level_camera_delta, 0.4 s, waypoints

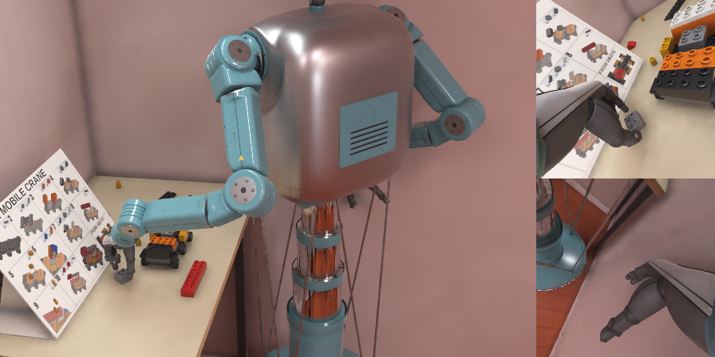R 298 994 1808, 41 91 -5, -78 38 51, 96, tips 15 -12 123, 21 106 124, 4 106 125. L -368 952 1394, 1 100 1, 72 0 -69, 28, tips 15 -17 124, 16 -76 125, 6 -43 74. Base. Camera 982, 0 45 89, 100 1 0

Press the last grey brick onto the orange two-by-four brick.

R500500500t500500500i500500500 L500513501500500500501t500501500i500500500m500500500 B500500500
